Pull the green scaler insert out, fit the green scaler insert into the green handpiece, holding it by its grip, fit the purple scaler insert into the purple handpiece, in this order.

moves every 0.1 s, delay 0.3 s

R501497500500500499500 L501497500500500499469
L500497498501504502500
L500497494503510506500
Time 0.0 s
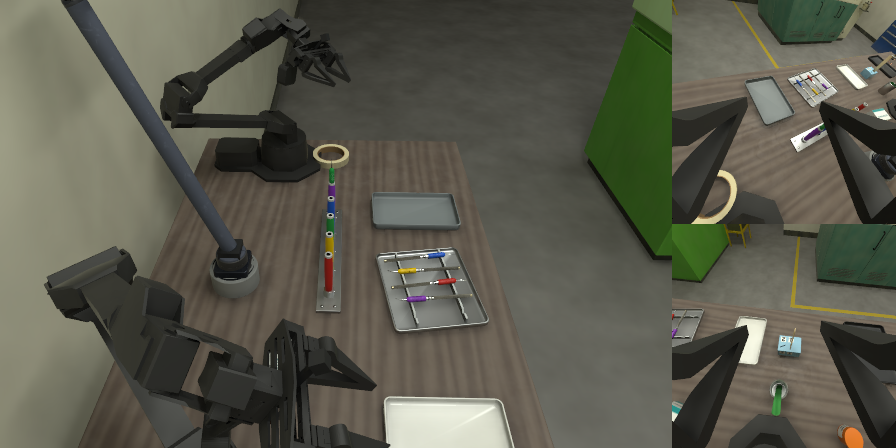C540 R514615315584553510516492402066 L504619523569543441447474419066

L500500488506519513500
L502506482512528518500
L503512473518534520500
L504517464523538517500
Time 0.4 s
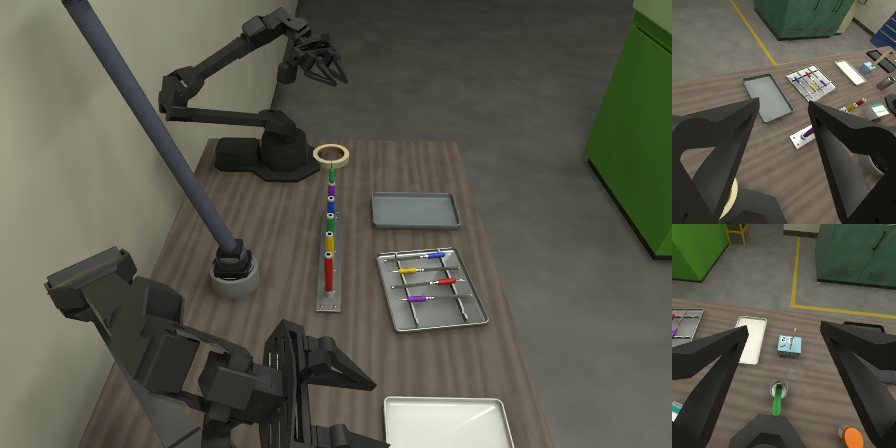C540 R514615315584553510516492402066 L504619522564546439444474421040

L502519454526540511500
L499520446527540504500
L494519441526539498500
L489517438523537493500
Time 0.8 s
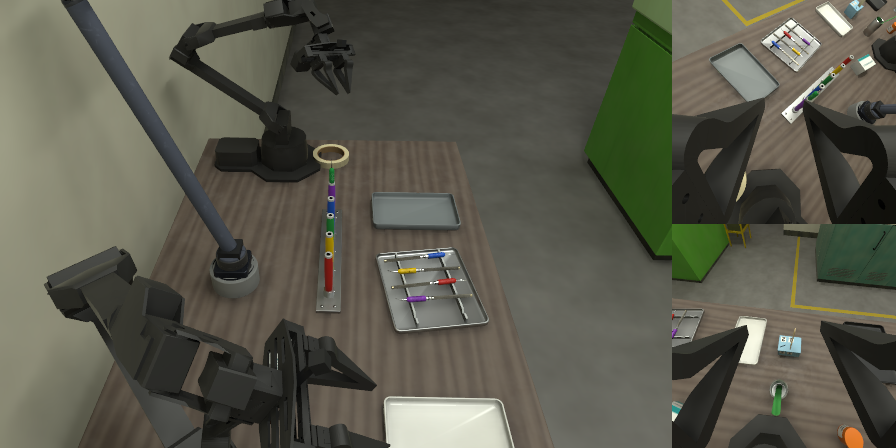C540 R514615315584553510516492402066 L504623515530568433425473439035

L486518441518534491500
L484520447514529490500
L486524459510522492500
L489526473507515494500
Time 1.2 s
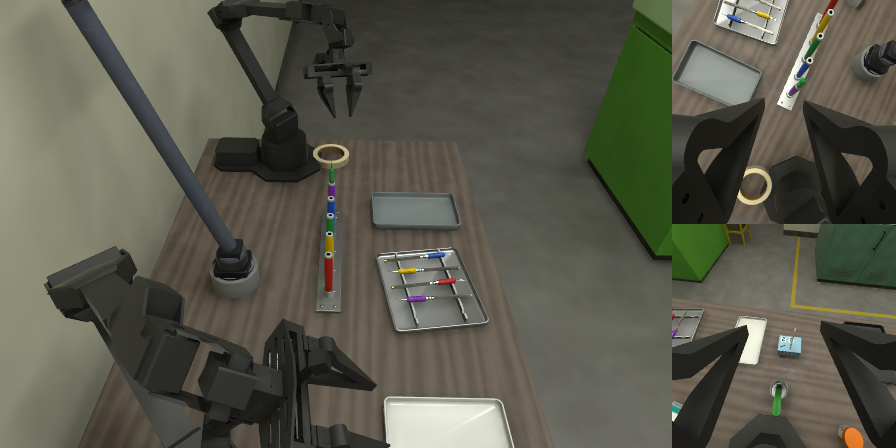C540 R514615315584553510516492402066 L502630498504585447406485468035

L494522484
hold
hold
hold
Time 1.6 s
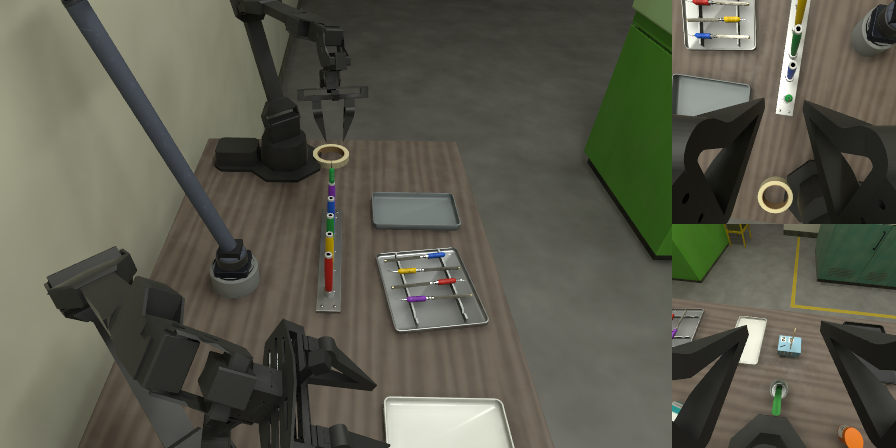C540 R514615315584553510516492402066 L498638486500590457401495490035

L500503499500501500495
L499507498499500501500
L498514498499499502500
L498524497498498502500
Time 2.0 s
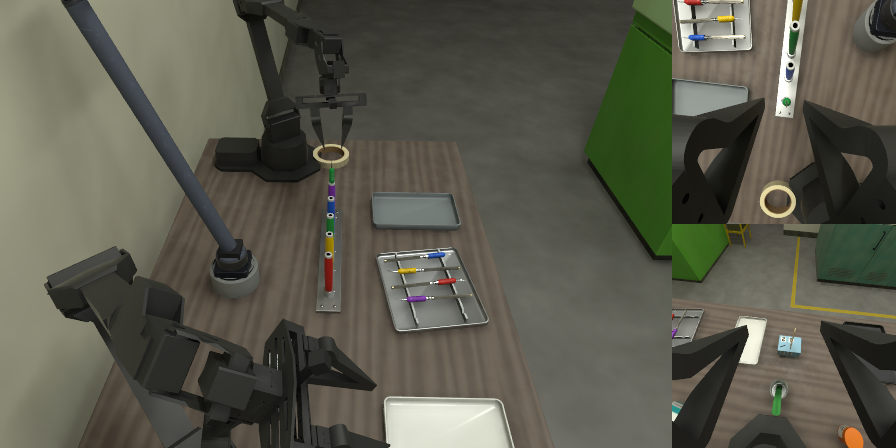C540 R514615315584553510516492402066 L498640485500591458400495491034

L498533497499497502500
L499539495499497502500
L500540494
L501535493500498501500
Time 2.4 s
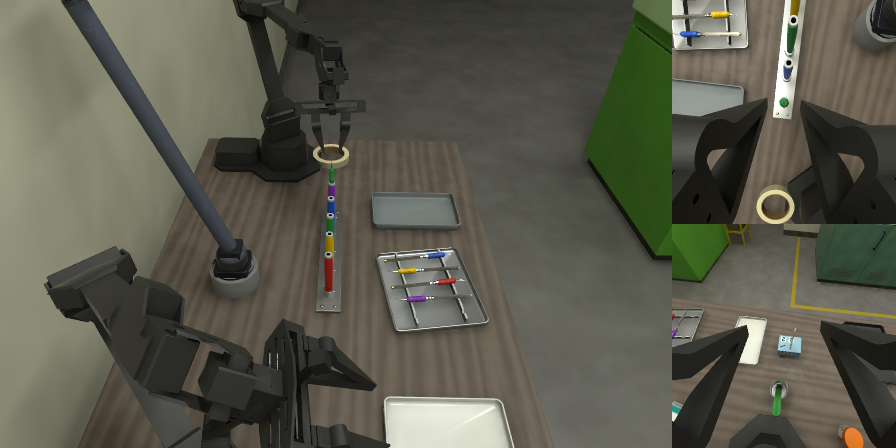C540 R514615315584553510516492402066 L497645485498590457401494491030

L501527495500499500500
L500517496
hold
hold
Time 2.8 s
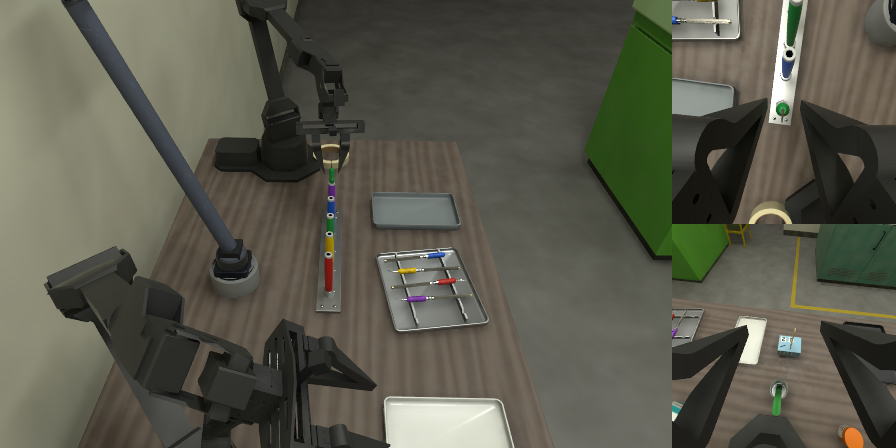C540 R514615315584553510516492402066 L497657483498590457401492488030

L499502498499500500470
hold
hold
L500500499
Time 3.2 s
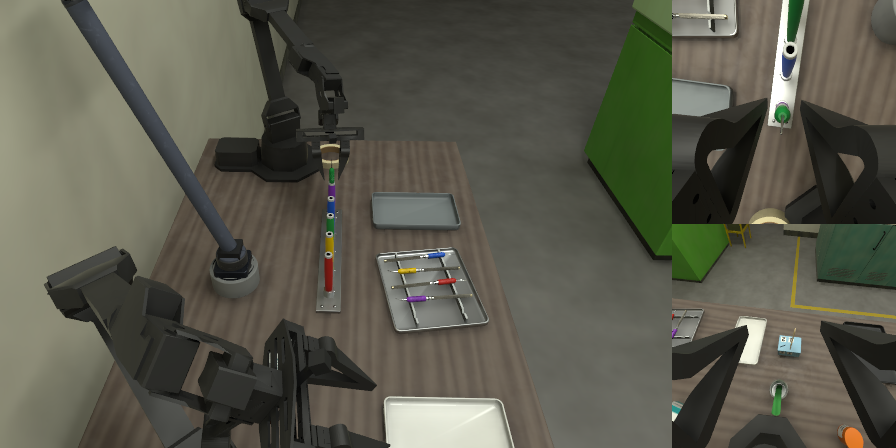C540 R514615315584553510516492402066 L497660483499590457401493488030

hold
hold
hold
hold
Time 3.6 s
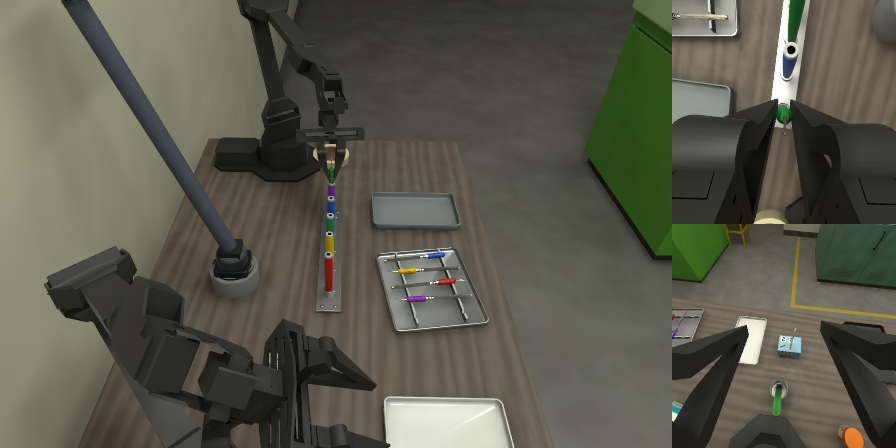C540 R514615315584553510516492402066 L497660483499590457401493487010

L500488497497500499500
L501476495495500498500
L500464496
L500452496
L499441498495501498500
L499437500
L499435501497502498500
L499436501
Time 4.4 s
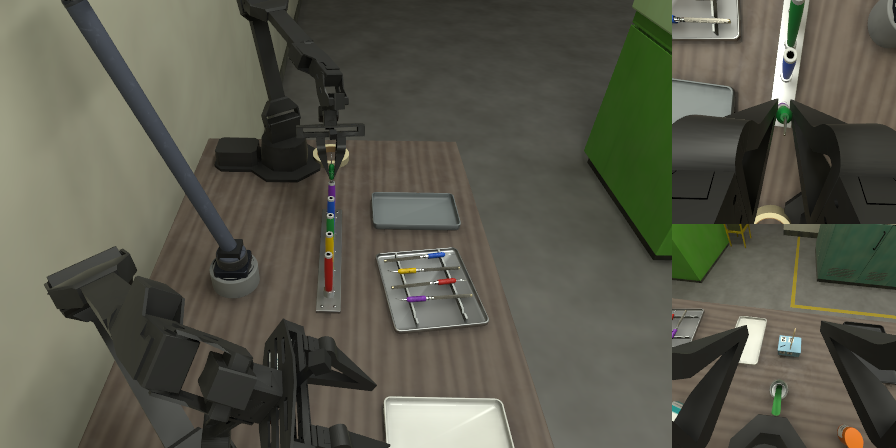C540 R514615315584553510516492402066 L497655482499590457401492487011

L500444500499502498500
L500452497499502499500
L499460482500504499500
L498469463500506499500
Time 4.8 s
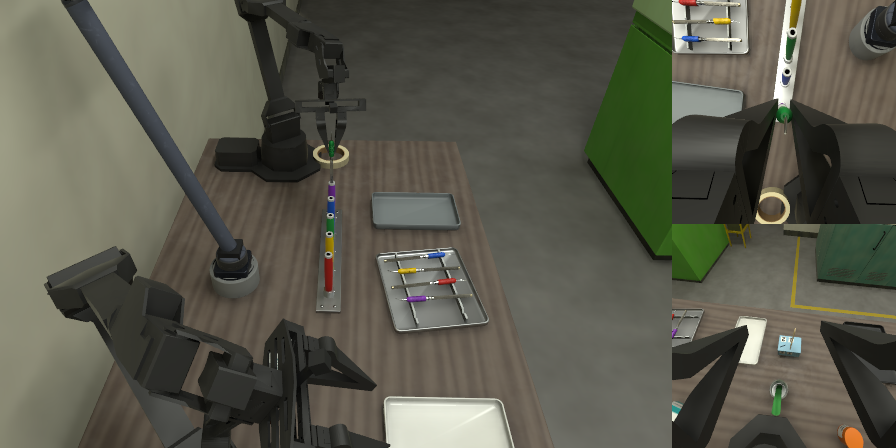C540 R514615315584553510516492402066 L497640482497590456401492489010

L497479445500508499500
L497488435499508499500
L497497433499508499500
L498506437499508500500
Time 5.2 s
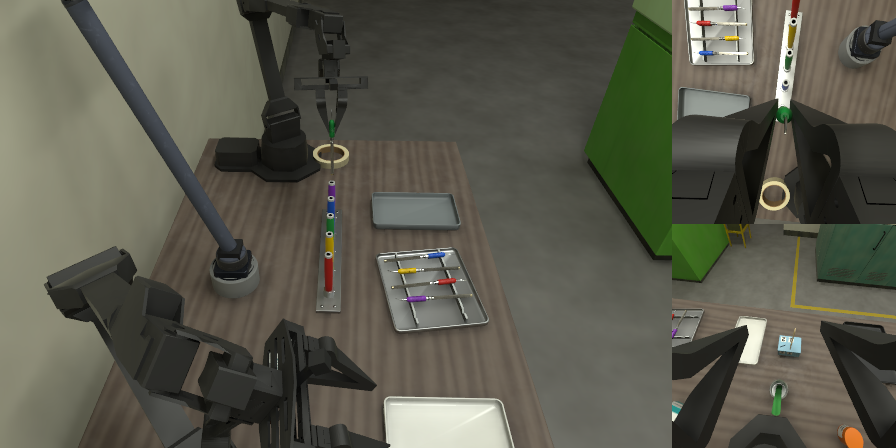C540 R514615315584553510516492402066 L497627479497590457401492492010

L498515453
L498521472499504500500
L498516487
L498510495
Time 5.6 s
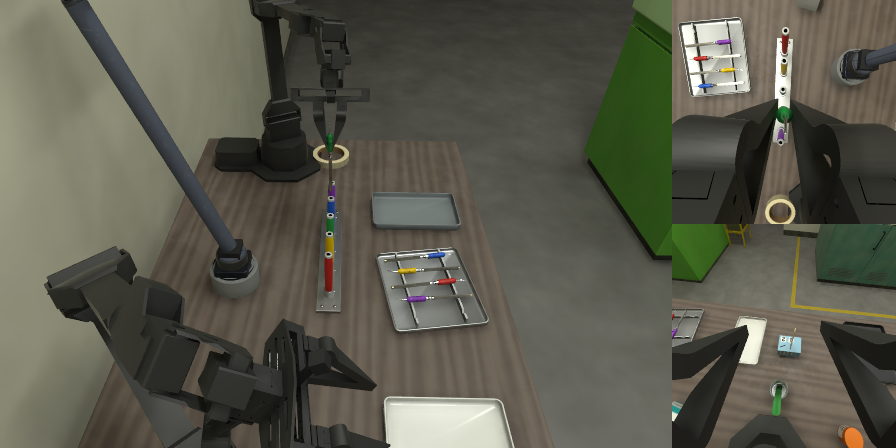C540 R514615315584553510516492402066 L496626460493590458400493500010

hold
hold
L500495500496500500500
L501490501494499500500
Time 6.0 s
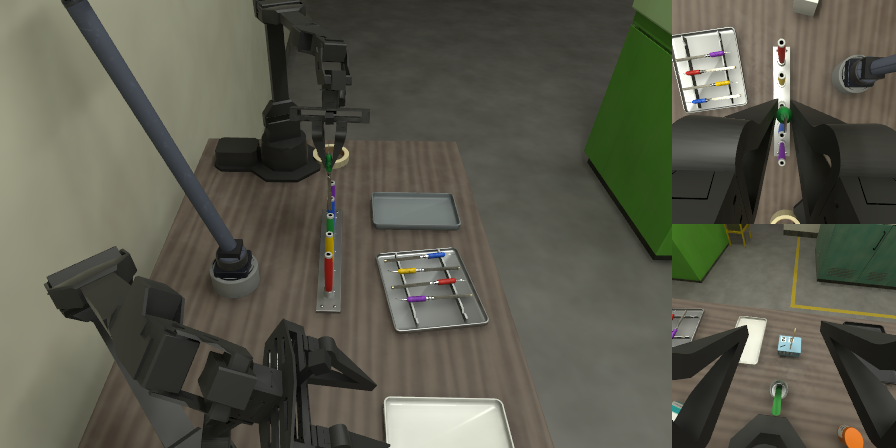C540 R514615315584553510516492402066 L496632454492590458400493504010

L502488502494499500500
hold
hold
hold
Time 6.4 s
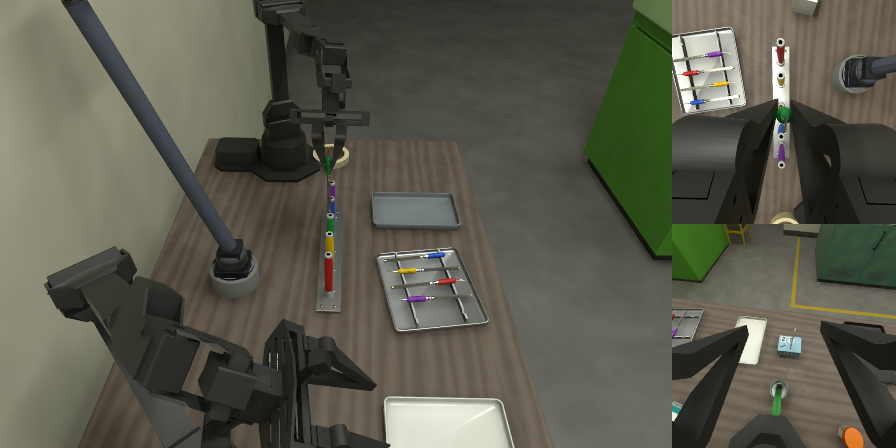C540 R514615315584553510516492402066 L496633453491590457400492504010

L500487503
L500489503
L500492502
L500495502
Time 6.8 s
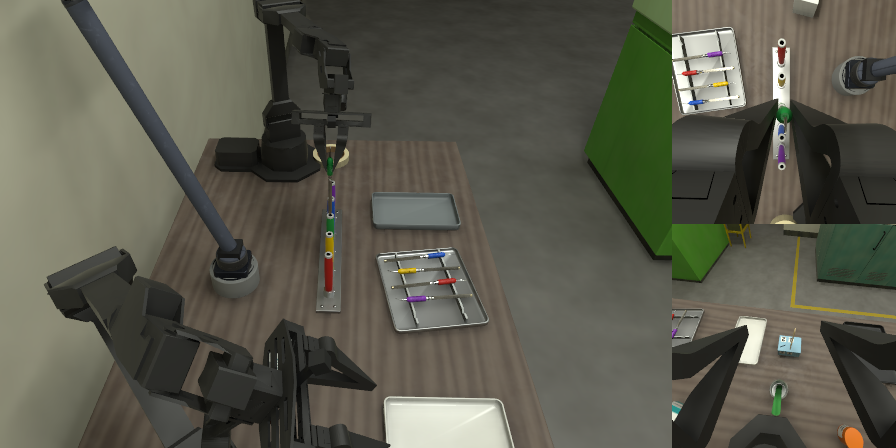C540 R514615315584553510516492402066 L497634453491590457400491503010

L500494502
hold
hold
hold
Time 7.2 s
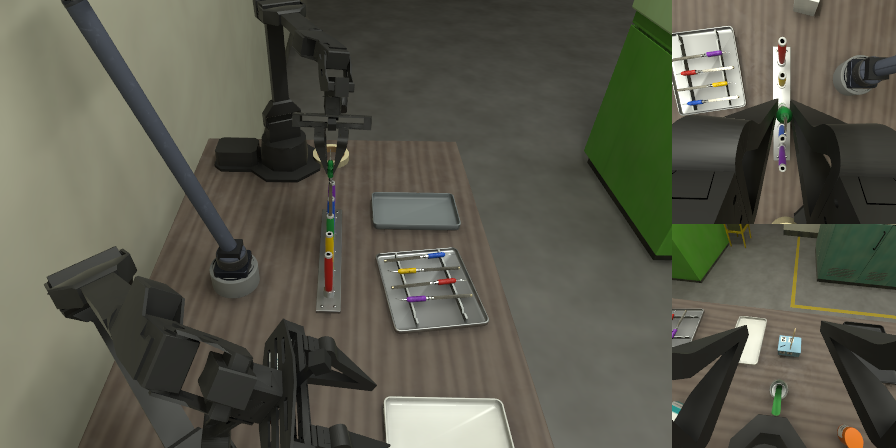C540 R514615315584553510516492402066 L497635453491589456400491503010

L500501500497500499500
L500514499499499500500
L500527499
L499536499
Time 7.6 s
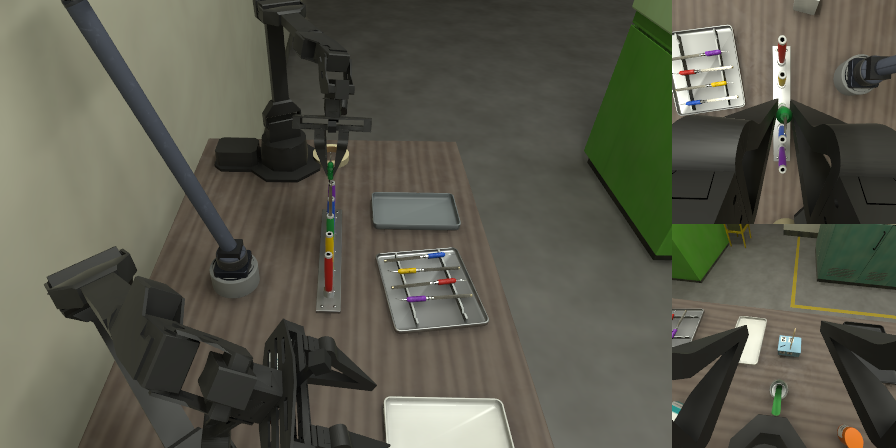C540 R514615315584553510516492402066 L497636453491589456400491503010

L499543498
L500545498499499500500
L501539499
L501531500500499500500
